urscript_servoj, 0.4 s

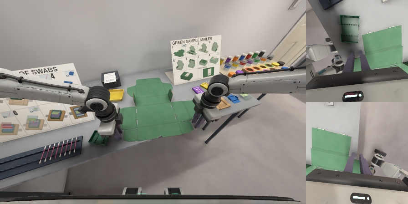R joints 105 45 -125 109 93 -64 -44, 429 -229 12, 0 0 -100, -97 -24 0, 20. L joints 104 40 -123 121 87 -64 -8, 367 168 12, 1 0 -100, 100 6 1, 20. Torso joints 308. Base. Head 0 48. Camera 148 0 496, 67 0 -74, 0 -100 0
servoj([1.8342, 0.7926, -2.1813, 1.8984, 1.6162, -1.1195, -0.7715]) # right
rq_move(215) # right
servoj([1.8183, 0.6943, -2.1487, 2.1112, 1.5166, -1.1196, -0.1368]) # left
rq_move(215) # left
set_torso([0.308])
set_base([0.000, 0.000, 0.0000])
set_head([-0.0003, 0.8365])

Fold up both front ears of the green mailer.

servoj([1.8383, 0.8101, -2.1889, 1.9698, 1.5251, -1.0747, -0.6908]) # right
servoj([1.8213, 0.6594, -2.1583, 2.1577, 1.4210, -1.1089, -0.0191]) # left
